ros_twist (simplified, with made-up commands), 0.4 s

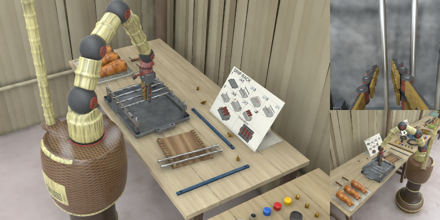R 583 137 101, -1 0 -100, 31 95 -1, 27. Base. Camera -868 -1259 1462, 61 53 -58, 66 -75 0

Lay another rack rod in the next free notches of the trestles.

twist: {linear: {x: -0.023, y: -0.065, z: 0.065}, angular: {x: 0.00, y: 0.00, z: 0.00}}
gripper: {position: 0.027}
cmd_vel: {linear: {x: 0.000, y: 0.000}, angular: {z: 0.000}}
